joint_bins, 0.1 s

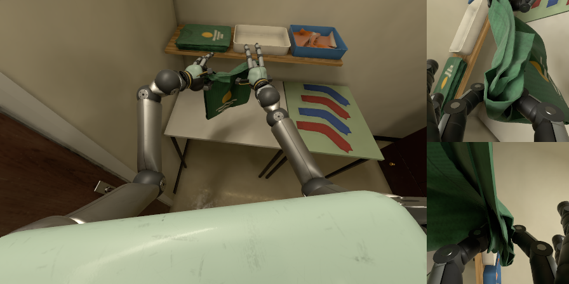R joints 16 23 -16 105 4 -32 23, 748 -240 1254, 100 7 -7, 7 2 100, 1, tips 0 -11 146, 23 78 145, 0 7 148, -23 78 145. L joints 30 -9 -5 96 -58 -53 62, 692 -62 1253, 65 -65 -40, -62 -15 -77, 2, tips 0 13 146, 23 -78 145, 0 -6 148, -23 -78 145. Torso joints 942. Base. Head -6 59. Camera 123 -10 1653, 51 -6 -86, -11 -99 0

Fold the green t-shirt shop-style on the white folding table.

138 132 134 125 103 131 144 0 128 128 128 128 128 128 128 128 128 128 128 128 127 130 114 141 151 116 122 0 128 128 128 128 128 128 128 128 128 128 128 128 128 128 128 128 128 128
